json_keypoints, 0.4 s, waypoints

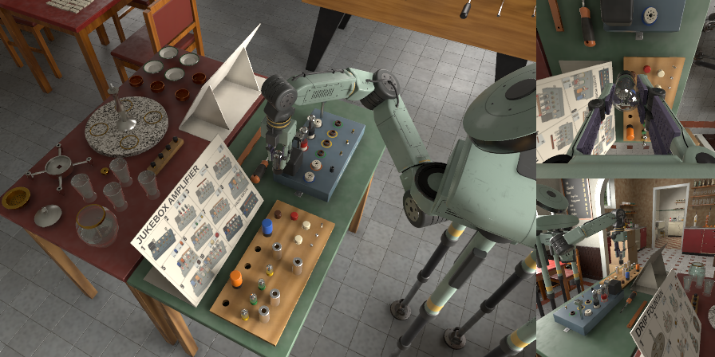R 664 62 239, 1 1 -100, -100 -1 -1, 31. Base. Camera 303 780 1189, 29 -53 -79, -89 -46 -2
{"arm": {"points": [662.7, 61.4, 359.1, 689.3, 62.6, 239.4, 638.4, 62.2, 238.9]}, "base": [0.0, 0.0, 0.000]}

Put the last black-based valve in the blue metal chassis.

{"arm": {"points": [673.5, -96.5, 358.3, 692.9, -96.4, 238.3, 653.9, -96.4, 238.3]}, "base": [0.1, 0.0, 0.000]}
